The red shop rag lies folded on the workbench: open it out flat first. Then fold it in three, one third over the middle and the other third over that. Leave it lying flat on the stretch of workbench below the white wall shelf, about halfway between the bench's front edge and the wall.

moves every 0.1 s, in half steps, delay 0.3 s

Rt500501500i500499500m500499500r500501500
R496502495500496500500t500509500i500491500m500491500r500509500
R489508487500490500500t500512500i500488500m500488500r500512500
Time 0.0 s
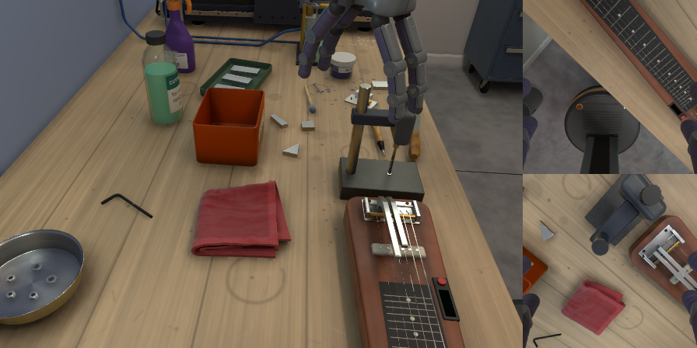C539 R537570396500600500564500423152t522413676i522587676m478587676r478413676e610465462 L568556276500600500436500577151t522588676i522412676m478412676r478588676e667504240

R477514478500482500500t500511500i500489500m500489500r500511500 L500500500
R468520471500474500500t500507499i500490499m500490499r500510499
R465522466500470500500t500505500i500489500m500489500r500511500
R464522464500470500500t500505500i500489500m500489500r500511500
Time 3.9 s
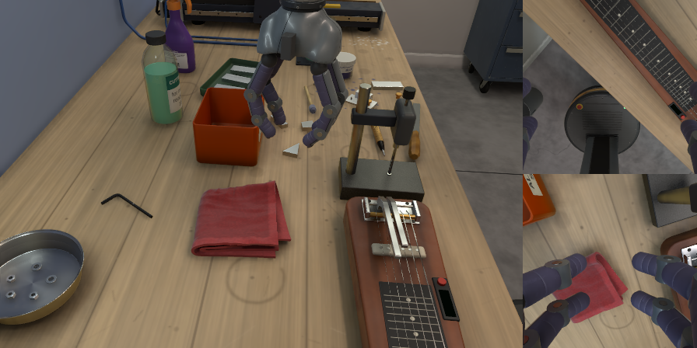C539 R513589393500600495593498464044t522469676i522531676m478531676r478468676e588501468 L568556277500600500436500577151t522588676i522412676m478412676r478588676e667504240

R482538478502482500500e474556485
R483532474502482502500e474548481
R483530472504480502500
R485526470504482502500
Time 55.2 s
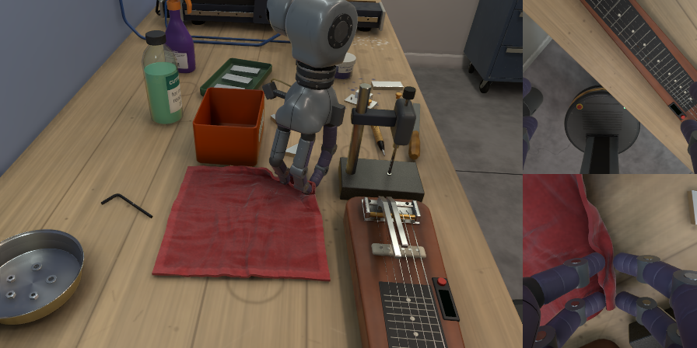C539 R519618399494599491559511580012t523484676i522515675m478516675r478485675e592508472 L568556277500600500436500577151t522588676i522412676m478412676r478588676e667504240

hold
Rt500502499i500497499m500498499r500502499
Rt500505498i500493498m500493498r500507498
R500500502t500506498i500491497m500492497r500509497
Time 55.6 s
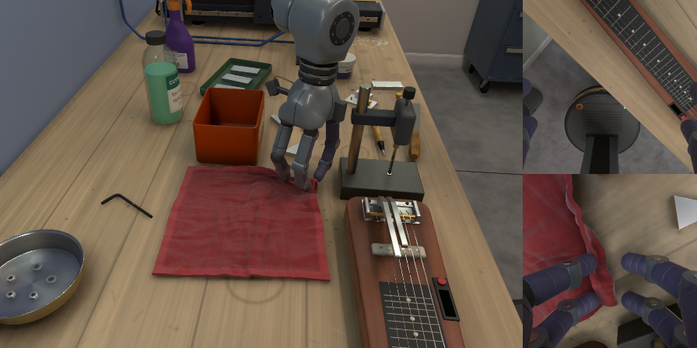C539 R520618403494599491559511580023t522479676i522521676m478521675r478479676e594506473 L568556277500600500436500577151t522588676i522412676m478412676r478588676e667504240

R501500512504498498500m500494498
R502498522509496495500t500503500i500496499m500496499r500504499
R501498528509494493500t500502500i500498500
R500498532511492493500t500502500i500498500m500498500r500502500
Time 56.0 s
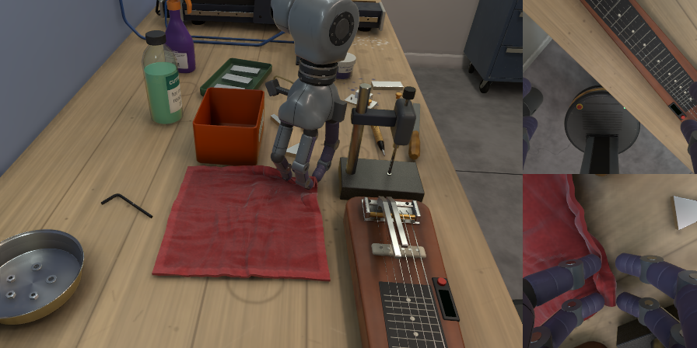C539 R520618404495600493559509581010t522484674i522513673m478514673r478487673e594506473 L568556277500600500436500577151t522588676i522412676m478412676r478588676e667504240

R500492534511496493500t500502500i500498500m500497500r500503500
R499482528509500495500
R491464511502512498500t500496501i500505501m500504501r500497501
R479450492498524502500t500483502i500518503m500516502r500484502
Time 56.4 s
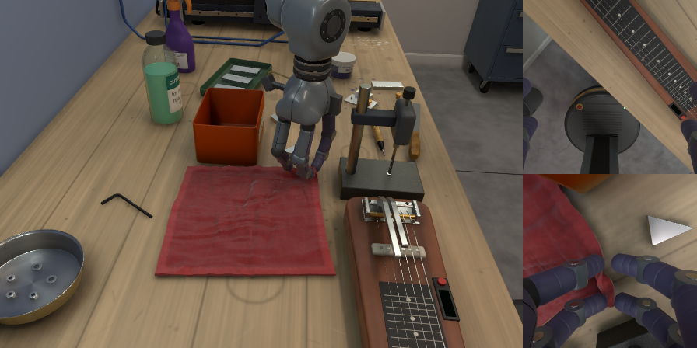C539 R521617410499600499555501583005t522487674i522511673m478513673r478488673e594506473 L568556277500600500436500577151t522588676i522412676m478412676r478588676e667504240

R469460468498532502500t500475502i500527503m500525502r500474502
R462482447500534500500t500479501i500524502m500522502r500477502
R459496437500534500500r500486500
R459498437500534500500t501500500i500503500m500503500r500498500
